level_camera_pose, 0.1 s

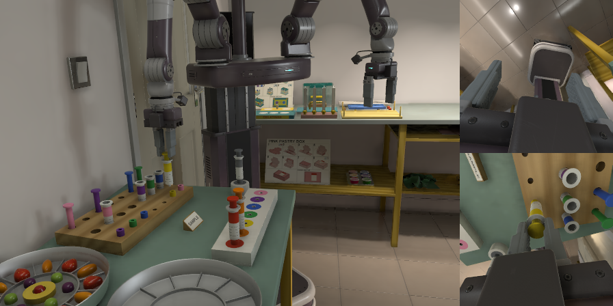R -191 281 1048, -1 100 0, -94 -1 35, 23. L 470 199 1246, 0 100 0, -85 0 -52, 94. Base. Camera 450, -1 27 96, 100 5 0
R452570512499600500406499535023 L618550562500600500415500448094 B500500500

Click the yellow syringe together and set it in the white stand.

R454571514500600501406500535016 L618550561500600500415500448094
